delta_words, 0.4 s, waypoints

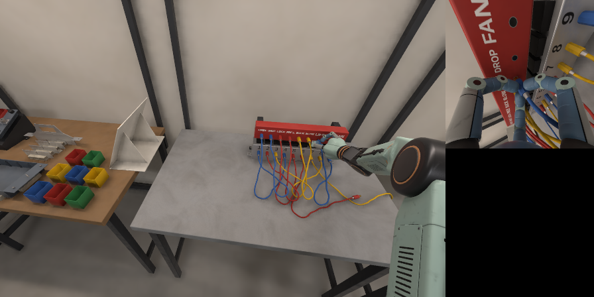R 451 535 660, -13 39 91, -54 74 -40, 11, tips 0 -10 128, 13 8 131, -13 8 131. Base. Camera 1565, 0 66 75, 100 0 0

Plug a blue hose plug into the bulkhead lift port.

R right 2 up 1 away 7 tipaway 0 close 11t500502500i479493483m521492482 B500500500
